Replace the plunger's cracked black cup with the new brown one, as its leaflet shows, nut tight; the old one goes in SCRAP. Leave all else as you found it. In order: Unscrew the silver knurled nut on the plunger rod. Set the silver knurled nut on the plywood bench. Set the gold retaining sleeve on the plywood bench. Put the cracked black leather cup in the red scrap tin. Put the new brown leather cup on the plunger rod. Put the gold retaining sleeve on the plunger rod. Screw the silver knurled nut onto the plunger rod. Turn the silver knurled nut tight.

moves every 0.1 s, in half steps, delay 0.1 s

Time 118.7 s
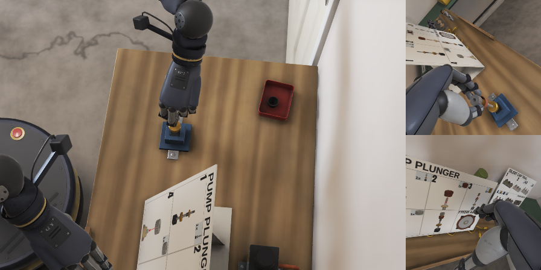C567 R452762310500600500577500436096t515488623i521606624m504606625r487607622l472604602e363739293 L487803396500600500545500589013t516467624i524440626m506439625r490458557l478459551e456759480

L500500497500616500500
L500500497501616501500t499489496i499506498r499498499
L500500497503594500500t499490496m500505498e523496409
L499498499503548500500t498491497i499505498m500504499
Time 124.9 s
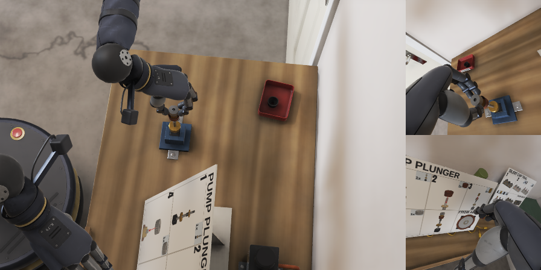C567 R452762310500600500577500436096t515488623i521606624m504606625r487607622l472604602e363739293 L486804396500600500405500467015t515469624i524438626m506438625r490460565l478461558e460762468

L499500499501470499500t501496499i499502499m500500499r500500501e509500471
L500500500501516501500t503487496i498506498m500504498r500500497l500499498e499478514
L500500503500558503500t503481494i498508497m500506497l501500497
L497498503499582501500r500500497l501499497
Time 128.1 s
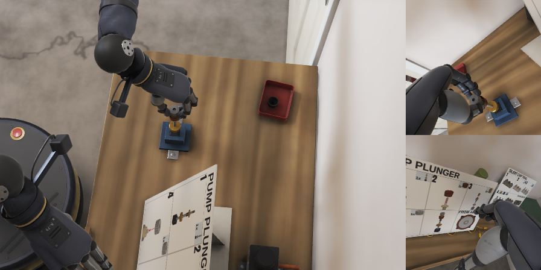C567 R452762310500600500577500436096t515488623i521606624m504606625r487607622l472604602e363739293 L486804395500600501403500523009t522464623i524440625m505440624r490460561l479461556e455757482

L500498500499590501500t492482492m500509496r500500497l500500498
L501498501497590500500t490481492l500500498
L501498501497566500500
L501498501499530499500t488483493i498508497m501509496r500499498l500499498
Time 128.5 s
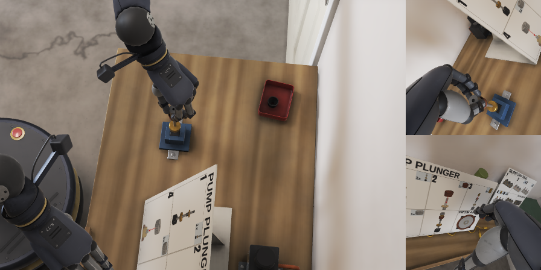C567 R452762310500600500577500436096t515488623i521606624m504606625r487607622l472604602e363739293 L486804396500600501432499574006t523462623i523443624m505439624r490460559l479460553e449755491

hold
Li500500501m500514494
L503498503t491485493i500499500r499499499l500499499
L501500501500500500500t492487494i500501499m499513494r499499499
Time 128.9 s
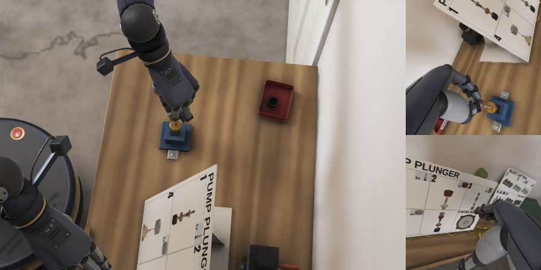C567 R451762310500600500577500436096t515488623i521606624m504606625r487607622l472604602e363739293 L486804395500600500435500576004t517461622i522447623m506437625r490458557l478459552e449755492

hold
Lt494486494i500503499m500515493r500499499
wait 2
Lt497493497i499500500m500507497
Lt500499500i500499500m499500500
Lt500501500i500498500m499498500
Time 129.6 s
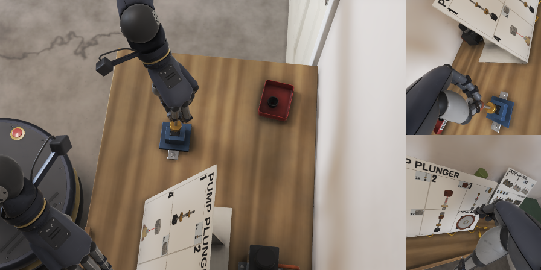C567 R452762310500600500577500436096t515488623i521606624m504606625r487607622l472604602e363739293 L485804395500600500436500576005t517462623i522448622m506436625r490457556l478459551e449755491

Lt499503500i501497500m499497500
Lt499504500i500495501m500497500
Lt498508501i501492502m500495500r500501502l500501501
Lt498511501i501490502r500503503l501503503
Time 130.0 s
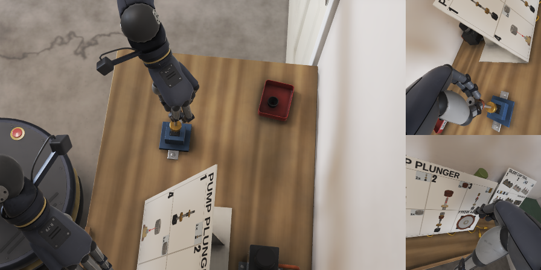C567 R452762310500600500577500436096t515488623i521606624m504606625r487607622l472604602e363739293 L486804395500600500435500576013t517466623i523443622m506433625r490458556l478459551e449755492

Lt498511501i501491502m501499500r500502506l501502505
Lt499506501i501493502r500501504
Lt500501501r500500503l500500503
L499490501t500499500i500497501r500500502
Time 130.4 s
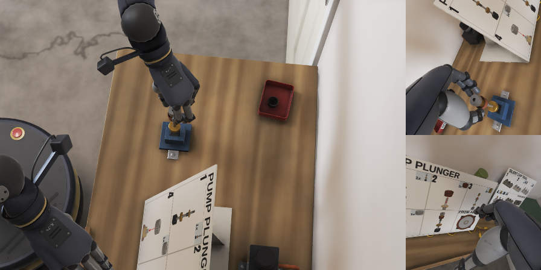C567 R452762310500600500577500436096t515488623i521606624m504606625r487607622l472604602e363739293 L486804395500600500435500576028t515476624i524433625m506432625r490460562l479461556e449755492

L501472501500498500500t500499500r500500502l500500502
L504446507500496500500t500505500i500494500m500495500r500500502
L506424519500490500500i500494500r500500502l500500502
L508412533500486500500t500508500i500492500m500492500r500500502
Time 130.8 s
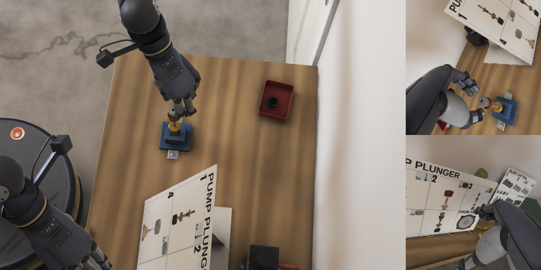C567 R452762310500600500577500436096t515488623i521606624m504606625r487607622l472604602e363739293 L487790398500600500431500572036t515479624i524427625m507427625r490460565l478461559e448753493

L512412549500486500500t500507500i500493500m500493500r500500502
L517422557500486500500t500506500i500494500m500494500
L518440559501488501500t500507500i500493500m500493500
L515468549501490501500t500506500
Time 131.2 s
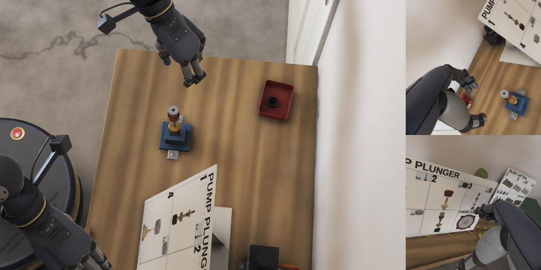C567 R452762310500600500577500436096t515488623i521606624m504606625r487607622l472604602e363739293 L490776409500600500425500566050t515485624i524420625m507420625r490460566l478461559e444750497

L510496532500494500500t500505500i500495500m500495500
L505508517500496500500
hold
hold
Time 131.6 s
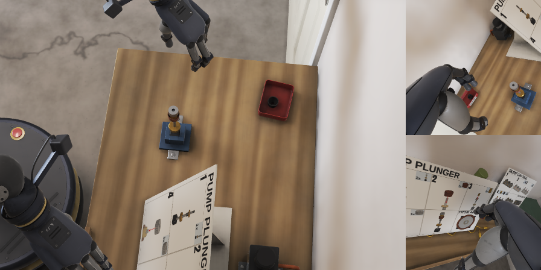C567 R452762310500600500577500436096t515488623i521606624m504606625r487607622l472604602e363739293 L492776414500600500423500563060t515490624i524416625m507416625r490460566l478461559e442750500

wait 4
L500500497
hold
hold
hold
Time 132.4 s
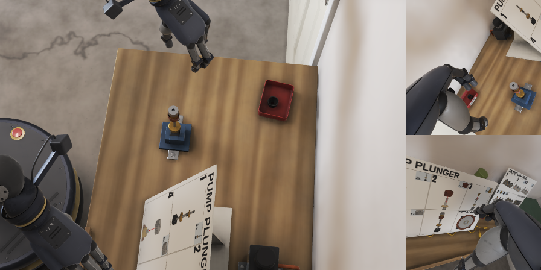C567 R452762310500600500577500436096t515488623i521606624m504606625r487607622l472604602e363739293 L492776413500600500423500563060t515490624i524416625m507416625r490460566l478461559e442750500

hold
hold
hold
hold
